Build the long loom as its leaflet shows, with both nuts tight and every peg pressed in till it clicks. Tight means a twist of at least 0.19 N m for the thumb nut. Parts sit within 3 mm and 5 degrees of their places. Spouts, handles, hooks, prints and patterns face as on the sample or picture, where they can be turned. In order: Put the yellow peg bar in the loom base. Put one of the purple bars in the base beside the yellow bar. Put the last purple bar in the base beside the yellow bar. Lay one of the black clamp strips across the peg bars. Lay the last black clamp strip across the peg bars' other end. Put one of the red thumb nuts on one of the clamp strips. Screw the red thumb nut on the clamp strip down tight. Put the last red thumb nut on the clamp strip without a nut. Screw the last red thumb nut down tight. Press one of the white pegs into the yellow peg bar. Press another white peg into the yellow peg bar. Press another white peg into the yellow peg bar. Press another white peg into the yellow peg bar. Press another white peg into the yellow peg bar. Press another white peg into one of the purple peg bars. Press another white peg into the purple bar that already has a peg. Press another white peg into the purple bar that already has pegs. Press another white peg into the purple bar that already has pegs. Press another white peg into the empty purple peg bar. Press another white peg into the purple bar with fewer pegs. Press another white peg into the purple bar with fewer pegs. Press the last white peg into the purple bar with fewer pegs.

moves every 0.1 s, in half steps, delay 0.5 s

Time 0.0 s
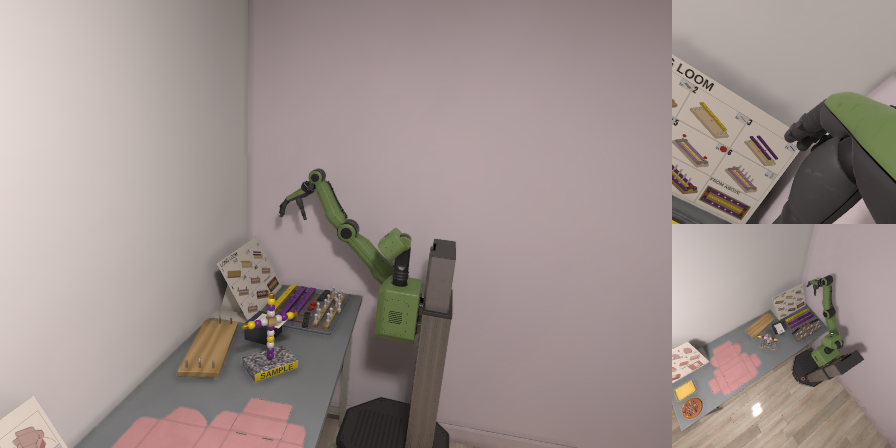C516 R456620712500600500404500528096t515488623i521606624m504606625r487607622e521631700

hold
R500498500
R500492500e500492500
R500484500e498488500
R500478500e496480501
R500472500e498472500
R500464500e500466500
R500458500e504454499
R500452500e519440493
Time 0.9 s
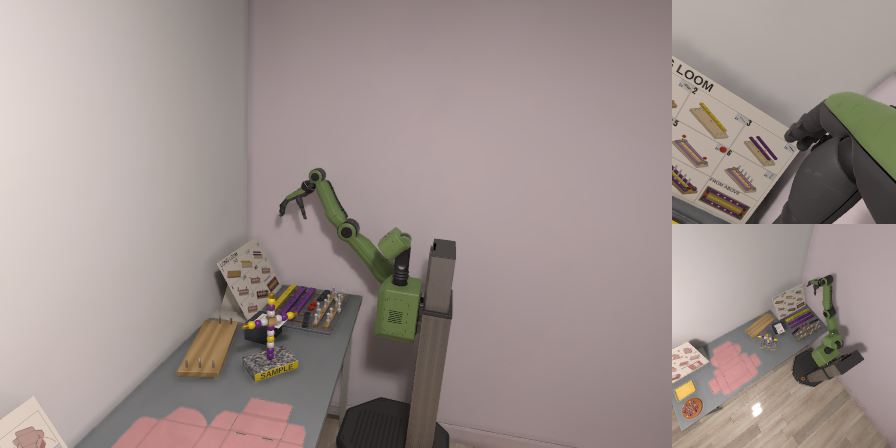C516 R456619712500600500404500528096t515488623i521606624m504606625r487607622e522630700

R500448500e529428491
R500448498e523434493
R500452498e509448496
R498458500e496462501
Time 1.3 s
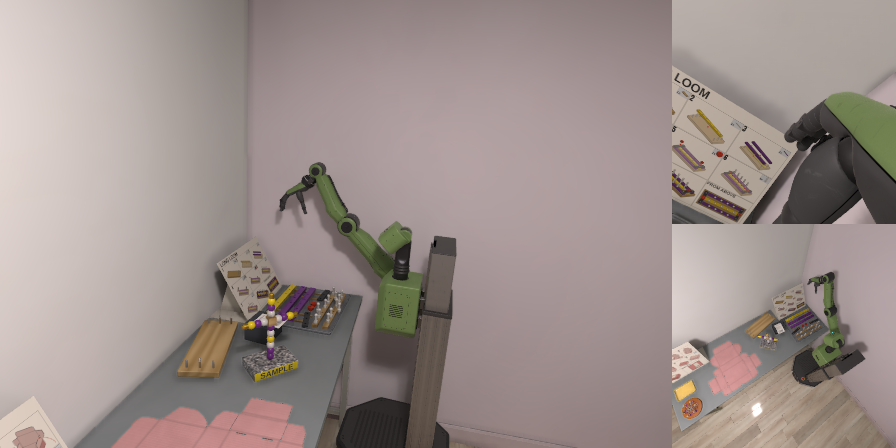C516 R456612712500600500404500528096t515488623i521606624m504606625r487607622e522624700

R498458500e494464501
R498454500e504454499
R500454500e504452499
R500454498e500456500
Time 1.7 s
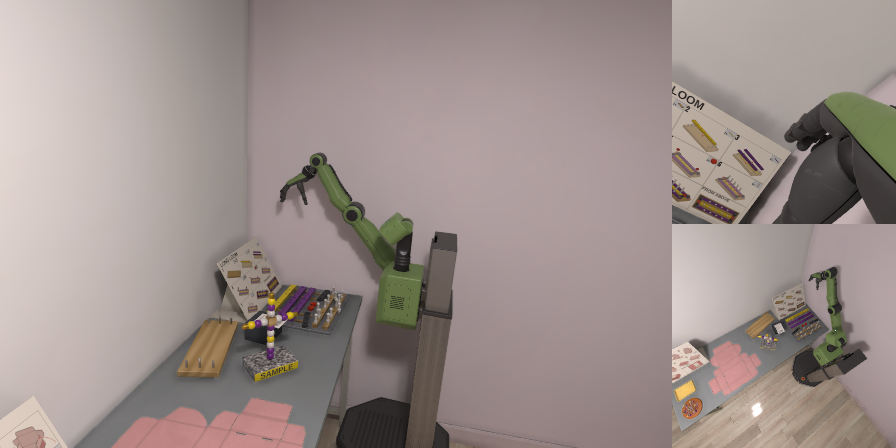C516 R457602712500600500404500528096t515488623i521606624m504606625r487607622e526609698

R498456500e500458500
R498456500e502456500
R500454500e504454499
R502452500e504452499
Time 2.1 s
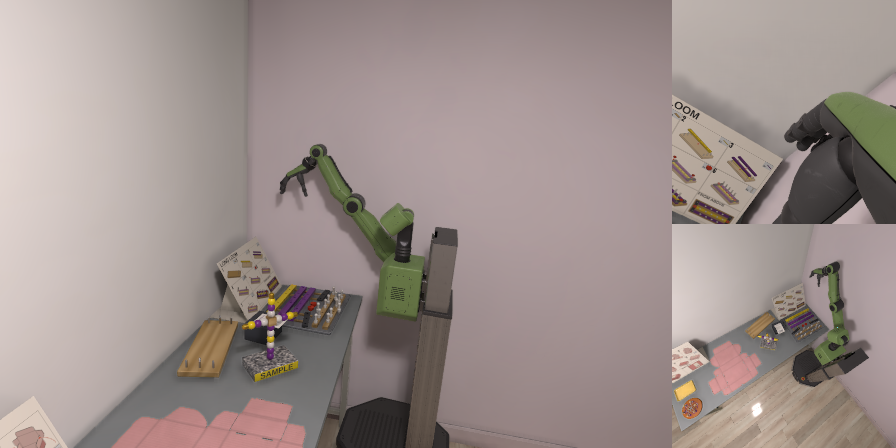C516 R456593712500600500404500528096t515488623i521606624m504606625r487607622e526600698

R500456500e494462501
R500456500e496462501
R498456500e502454500
R500454500e504452499
